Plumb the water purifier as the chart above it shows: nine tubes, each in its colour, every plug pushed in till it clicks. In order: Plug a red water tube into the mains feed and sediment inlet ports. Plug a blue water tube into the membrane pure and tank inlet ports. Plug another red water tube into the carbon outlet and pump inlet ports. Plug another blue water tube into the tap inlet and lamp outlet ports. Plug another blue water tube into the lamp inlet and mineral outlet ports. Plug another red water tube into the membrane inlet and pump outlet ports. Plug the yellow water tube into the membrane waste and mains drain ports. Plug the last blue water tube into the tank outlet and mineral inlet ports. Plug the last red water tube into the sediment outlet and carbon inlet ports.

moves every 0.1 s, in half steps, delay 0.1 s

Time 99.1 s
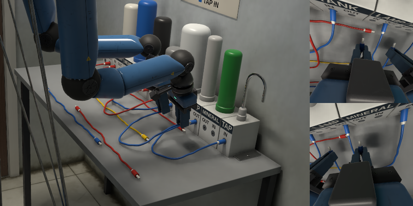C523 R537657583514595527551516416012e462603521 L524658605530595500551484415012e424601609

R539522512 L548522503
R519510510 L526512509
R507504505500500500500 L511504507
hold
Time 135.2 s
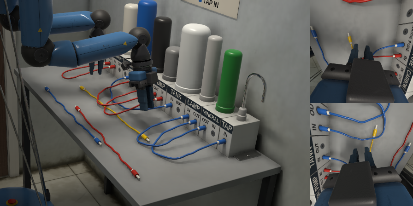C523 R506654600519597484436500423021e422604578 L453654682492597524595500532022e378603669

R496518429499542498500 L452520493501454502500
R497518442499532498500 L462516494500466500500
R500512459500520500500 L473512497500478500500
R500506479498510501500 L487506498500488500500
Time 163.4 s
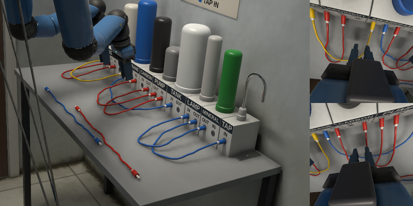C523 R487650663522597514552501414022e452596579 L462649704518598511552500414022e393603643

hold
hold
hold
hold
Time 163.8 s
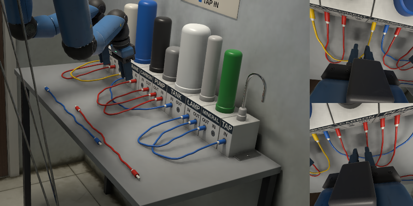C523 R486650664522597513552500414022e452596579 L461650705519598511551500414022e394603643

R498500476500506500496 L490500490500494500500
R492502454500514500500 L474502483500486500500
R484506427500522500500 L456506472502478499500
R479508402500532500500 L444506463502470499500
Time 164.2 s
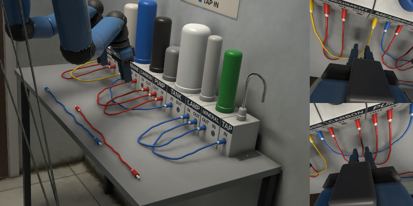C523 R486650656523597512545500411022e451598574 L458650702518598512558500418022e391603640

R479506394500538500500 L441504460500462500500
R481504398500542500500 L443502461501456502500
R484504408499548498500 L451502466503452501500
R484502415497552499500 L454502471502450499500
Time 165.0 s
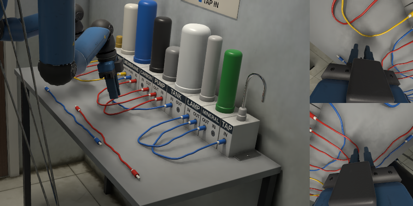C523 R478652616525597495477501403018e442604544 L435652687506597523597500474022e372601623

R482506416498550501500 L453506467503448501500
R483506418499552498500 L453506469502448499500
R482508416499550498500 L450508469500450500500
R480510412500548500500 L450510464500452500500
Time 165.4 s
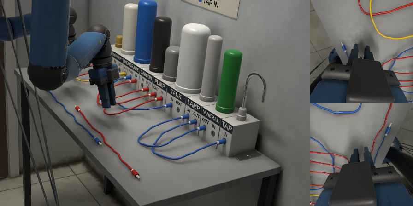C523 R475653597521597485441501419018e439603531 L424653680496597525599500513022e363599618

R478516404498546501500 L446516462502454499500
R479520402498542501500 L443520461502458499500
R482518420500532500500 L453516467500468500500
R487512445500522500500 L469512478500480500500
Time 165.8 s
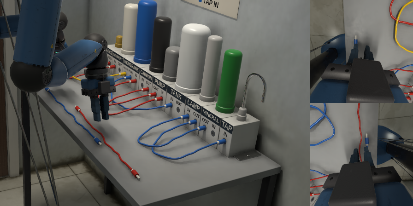C523 R470657576515597479418500443018e431599517 L413657671489597523590500545022e354595614

R494506473 L485506490501490502500
hold
hold
hold
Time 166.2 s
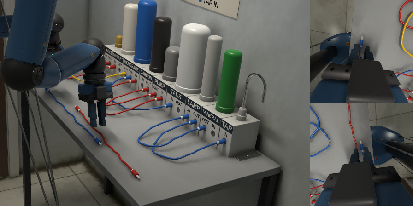C523 R469658571513597478414500448018e427596512 L410658669487596523586500551022e351593613

L500500500
R500506500 L500508500
R498520501 L498520501499498498500
R499534503 L499534503
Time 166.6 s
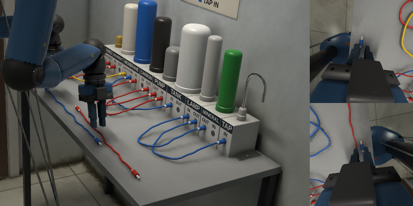C523 R469659571513597478414500448018e428597512 L410659669487597522586500551022e351593613

R500548504 L499548503
R500550504500502500500 L499550503
R499540503 L499542503500498500500
R498526501500500500482 L500526500500498500478
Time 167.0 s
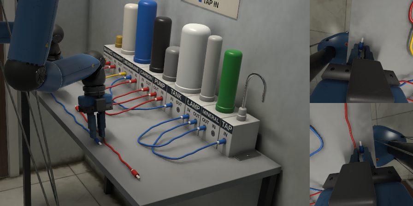C523 R469669572513597478414500449018e429597513 L410669670487597522586500551022e353594613

R499512498 L499512498
R500504500 L499504498
L500502500
hold
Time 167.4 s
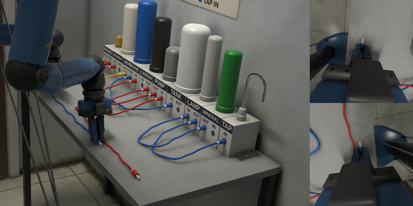C523 R469671572513597478414500449012e429598514 L410672670487597522585500552013e354594613

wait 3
R497482499500498500500 L499480498500502500500
R499458498500496500500 L500458496500504500500
R509438500500488500500 L512438493500512500500
R526428501500476500500 L531430489500524500500
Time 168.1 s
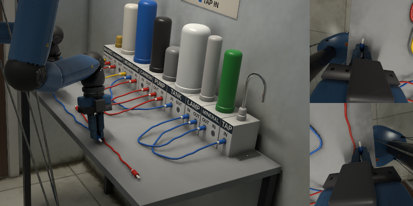C523 R469667572514597478415500447012e429597513 L410667669487597522586500551013e352594613

R549436505500464500500 L558436488500536500500
R567450505499456498500 L580450487498544501500
R579456506499452498500 L591458485498548501500
R581460505500448500500 L592462480500550500500
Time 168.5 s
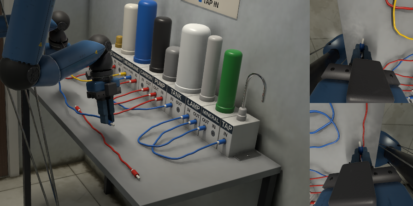C523 R478654573519597483431500428012e425597515 L421653667493597525596500527013e352595621

R573468495499448498500 L589468463499550498500
R563476485499450498500 L587474446497550499500
R555482476499450498500 L583482428498550501500
R551486469499450498500 L581488415500548500500
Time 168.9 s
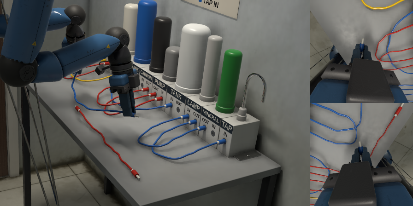C523 R494646572524597491463500407012e421599524 L441646659503597526599500489013e361600632

R548490468500452500500 L580492411499548498500
R550492471500452500500 L583494412497548499500
R551498480499456498500 L589500417498544501500
R552504491499460498500 L593504424498540501500
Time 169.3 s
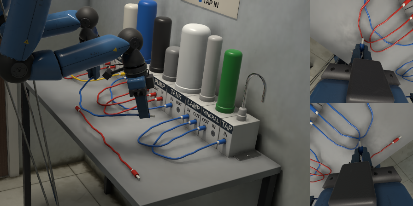C523 R505644565526597500500501400012e418600533 L459644640512597523589500454013e375603637

R556510501500462500500 L598510429497538499500
R556512505500464500500 L599512432497536499500
R555512508500464500500 L600514434499534498500
R555512508500464500500 L601514438499534498500
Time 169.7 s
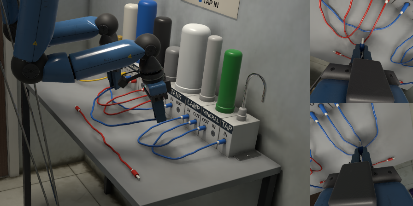C523 R518646565525597508529500404012e427602539 L481646625517597518571501430013e394603634

R561518511500470500500 L600520450499530498500
R569528516500478500500 L600530466497522499500
R578540525499488498500 L602542488498512501500
R584548531499496498500 L598550511500506500500
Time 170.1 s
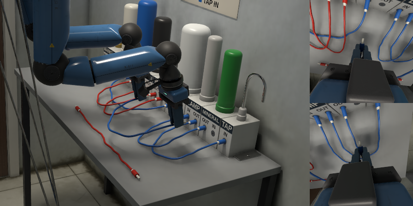C523 R531650568522597513550501413012e441604543 L503650613521597514554500416013e414599628

R577546530 L585548523499502498500
R563536526 L568540526
R541522520 L544526521
R520510511 L522512515
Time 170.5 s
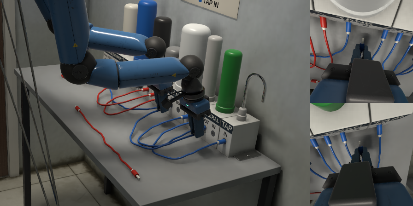C523 R548661574522597513552500414012e457602547 L522660616521597513551500414013e432591626

R505504504 L507504508
hold
hold
hold
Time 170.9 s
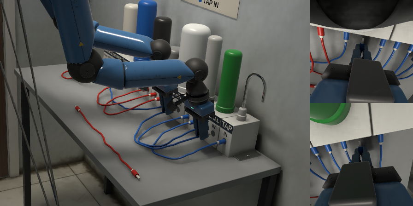C523 R551662576522597513552500414012e460602548 L525662618522597513552500414013e435589626

hold
hold
R500498500 L499500503
hold
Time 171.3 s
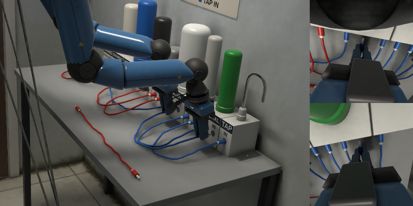C523 R551662576522597513551500414012e460602548 L525662618522597513552500415013e435589626

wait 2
L500500500
hold
R501500502
R504500502 L504500502
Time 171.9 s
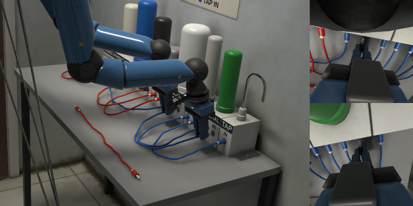C523 R551662576522597513551500414012e460602548 L525662619522597513552500415013e435589626

R507500505 L507500505
R513500506 L513500506
R517500509 L517498509
R518498511 L519498512
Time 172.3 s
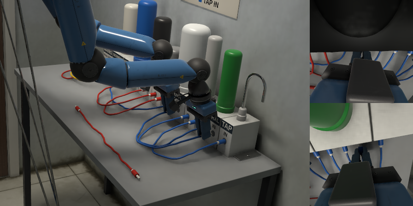C523 R553662577522597513551500414012e462601549 L527662620522597513552500415013e437588626

R519498512 L519500512
R525498516 L521500513
R527500515 L524500514
R527500515 L525500516
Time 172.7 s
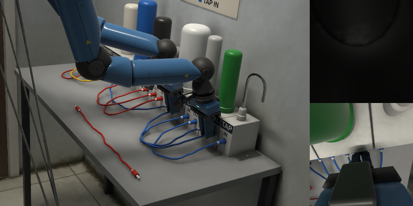C523 R555662578521597513551500414012e466600550 L529662621521597513552500414013e441585627

R526500513 L527500515
hold
R515500506 L514502508
R508500502 L506502503
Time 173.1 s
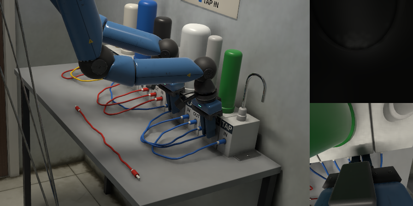C523 R556662579521597512551500414012e469599551 L530662622521597513552500415013e443583627

R503500501 L501502502
R499500498 L497502499
R497500499 L496502500
R497500499 L496502500
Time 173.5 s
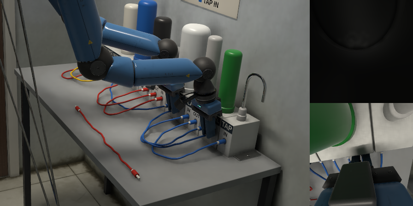C523 R556662579522597513552500414012e467600550 L530662622522597513552500415013e441585627

hold
hold
R497500499500498500514 L496502500500500500514
R497500499500498500510 L496502500500500500510
hold
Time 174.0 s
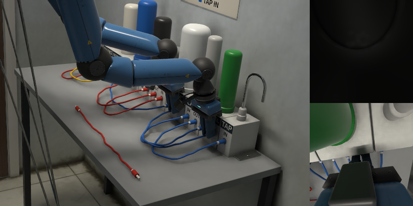C523 R556662579522597513552500415012e466600550 L530662622522597513552499414013e441585627

hold
hold
hold
R496492498 L496492498
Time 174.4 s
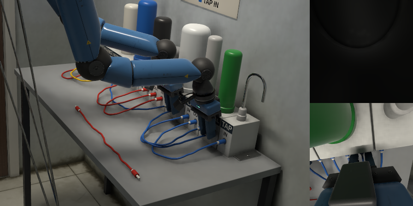C523 R556662579522597513552500415022e466600550 L530662622522597513552500414023e440585627

R488476491 L488476491
R472460484 L471462482
R452448472 L452448472
R442450466 L443450468
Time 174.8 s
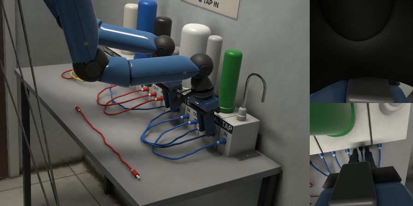C523 R553658577522597513552500415022e462601549 L527658620522597513552500414023e436588627

R449468471 L449466471
R469486481 L466486480
R488496491 L486496492
R499500498
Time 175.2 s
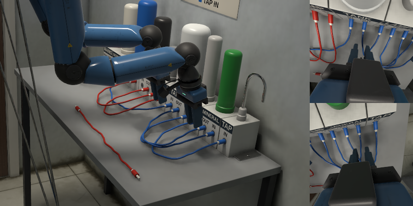C523 R543650571523596514552500415022e452603546 L516650614523597513552499414023e426594626

L503502501
hold
hold
hold
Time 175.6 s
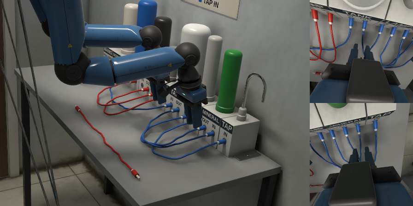C523 R543650571522597513552500415022e452603546 L517650614522597513552500414023e426594626

R498500501 L499498498
R498500501 L499498498
hold
hold
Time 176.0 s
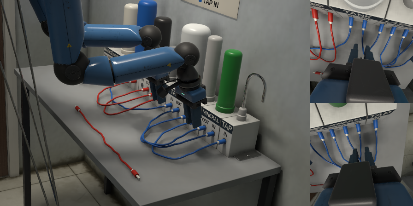C523 R542650571522597513552500415022e452603546 L516650613522597513552500414023e426594626

B499503500
B494510500
B487519500
B480528500
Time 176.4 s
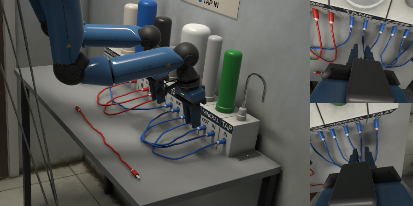C523 R541650571522597514552500415022e450603547 L515650614522597513552500414023e424594627

B476535500
B474539500
B474538500
B476535500
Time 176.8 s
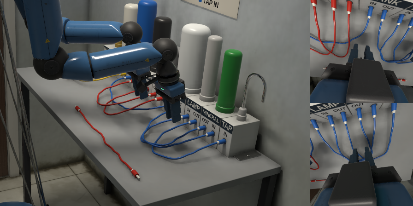C523 R524650579522597513552500415022e434603554 L498650622522597513552500414023e408594634

B481528500
B487519500
B494509500
hold
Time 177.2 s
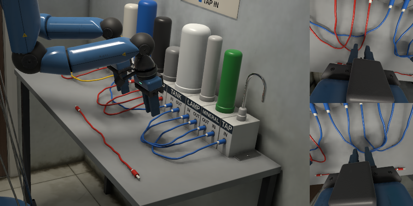C523 R510649586523596513552499415022e420603560 L484649628522597513552499414023e394594640

hold
hold
hold
hold
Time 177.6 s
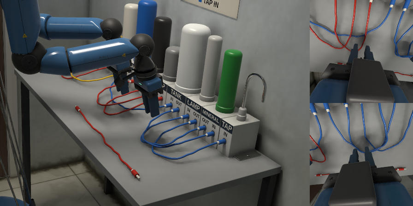C523 R511650585522597514552500415022e420603560 L485650628522597513552500414023e394594640

hold
hold
hold
R499504482500508500500 L491502500500492500500
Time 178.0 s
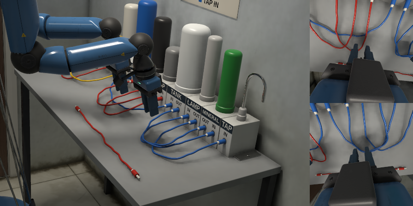C523 R510650586522597513552500415022e420603561 L484650628522597513552500414023e393594641

R494504465500518500500 L478504501500484500500
R488506442500530500500 L462506501500472500500
R486506427500542500500 L450506501500462500500
R487504429500548500500 L453506502500456500500
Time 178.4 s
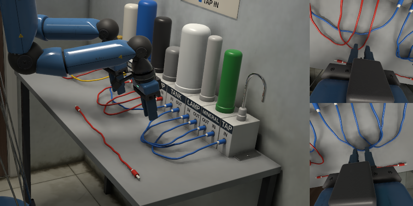C523 R509651578524597510540500409022e417603559 L479651628520597515562500422023e390596641

R491504439500548500500 L460504502500454500500
R493502447500548500500 L467502503501454502500
R493500451498548501500 L469502502501454502500
R493500451498548501500 L469500502500454500500
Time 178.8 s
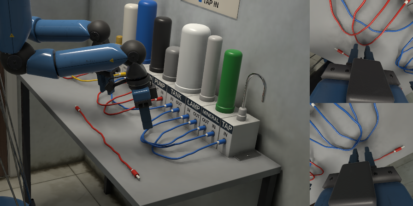C523 R507652564526597502505501400022e412604559 L470652629514597522585500447023e386597640

R491502452499550498500 L469500502500454500500
R490502453499550498500 L468502500500454500500
R490504450500548500500 L466504501501454502500
R490506450500548500500 L466506501501454502500
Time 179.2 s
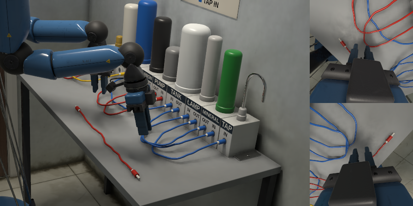C523 R505652553525596492467500405022e411604558 L463652629506597525598499480023e384598640

R491506452498548501500 L468506500500456500500
R490506450498548501500 L468508500500456500500
R489508449500548500500 L465510499500454500500
R487514441500548500500 L461514499500456500500
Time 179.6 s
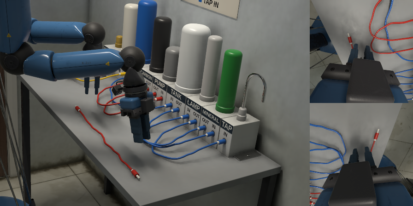C523 R503654542520597483435500424022e412604558 L456653629496597526599500515023e383598641

R485518437500544500500 L459518500500458500500
R488516450500534500500 L465518499500468500500
R492512465500522500500 L477512499500480500500
R497506483498510501500 L488506500500490500500
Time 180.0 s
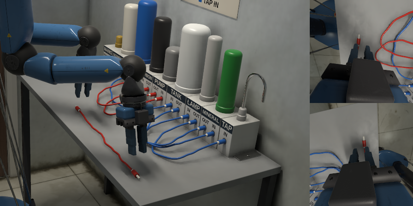C523 R500657530514597478414501449022e414603558 L448657629489597523590500544023e379600642

R500502496 L497502499
R500500500500500500500
L500500500
hold
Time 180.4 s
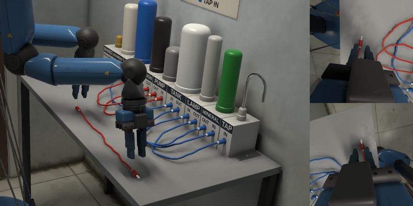C523 R500658527512597477412500453022e415603557 L446658628488597523588500548023e378600642

hold
R501500502
R503500501 L501500502
hold
L502500499
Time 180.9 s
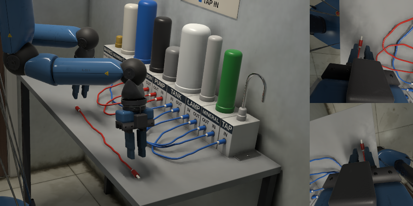C523 R500658528512597478412500453022e415603557 L446658629488597523588500548023e378600642

hold
hold
R498512501 L498512501
R497526502 L497528499
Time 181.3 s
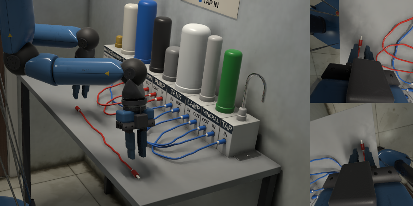C523 R500658527512597478412500453022e415603557 L446658628488597523588500548023e378600642

R496540500 L497542499499500503500
R496548500499502498500 L497548499
R497544499 L498544501
R498534501500500500478 L498534501499500498478
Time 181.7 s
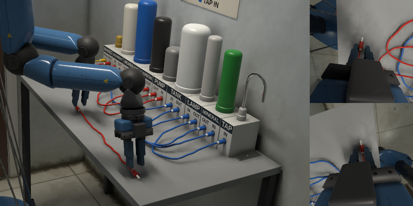C523 R500666528512597477412500453022e414603558 L446667628487596523588501548023e379600642

R500518500 L500518500
R500508500 L500508500
L500502500
hold
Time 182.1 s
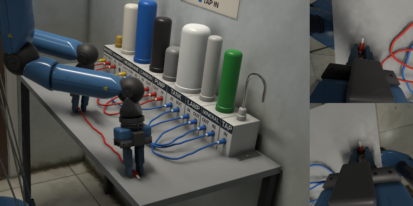C523 R500672528512597477412500453022e415603557 L446672628487597522588500548018e379600642

hold
hold
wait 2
R497478499500498500500 L497480499
R497456502500494500500 L497456499501504502500
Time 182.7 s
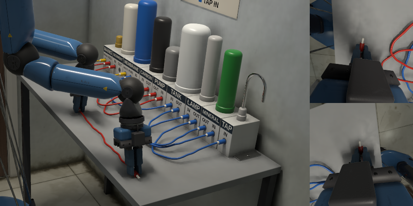C523 R500672528512597477412500453012e415603557 L446672628487597522588500548012e379600642

R499436519500486500500 L500436509501514502500
R502428540500476500500 L505428525500524500500
R510436566500464500500 L515436547500534500500
R517450587500454500500 L521450566501542502500
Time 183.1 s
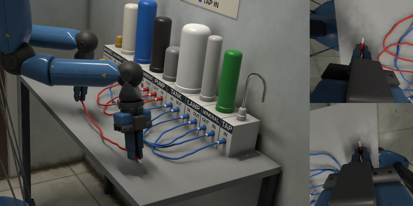C523 R499659532515596479417501444012e412604558 L446659631490597523592500538012e376601643

R518458598500448500500 L525458573501548502500
R516464601500448500500 L524462574500548500500
R501470603501450502500 L511470572502546499500
R485476607503452501500 L498476570502544499500
